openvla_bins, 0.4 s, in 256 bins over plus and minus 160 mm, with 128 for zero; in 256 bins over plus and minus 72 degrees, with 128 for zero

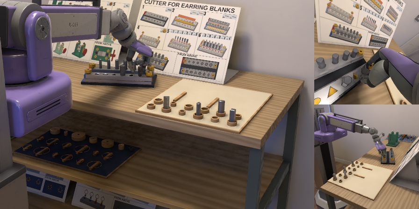R -67 -129 1856, -10 86 50, 90 -13 41, 10, tips 15 27 122, 15 68 123, 7 36 87, -8 31 78, -18 32 70. Base. Camera 626, 1 -93 -37

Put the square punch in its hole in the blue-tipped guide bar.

129 112 121 128 128 128 30 128 128 128 128 128 128 128 128 128 128 128 128 128 128 128 128 128 128
